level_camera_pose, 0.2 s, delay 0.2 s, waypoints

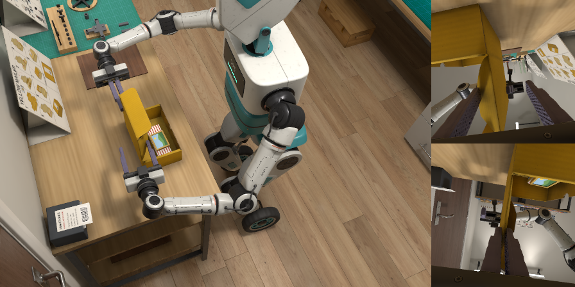R -279 1252 932, 41 17 -90, 91 1 42, 7. L -225 1283 774, -33 17 93, -94 0 -33, 84. Base. Camera 1424, 4 85 53, 100 -5 0
R430813483541517410591501542007 L444821444467517593406500467084 B500500500

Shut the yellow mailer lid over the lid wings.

R430813483540517410591500541000 L444821445466517592406500465005
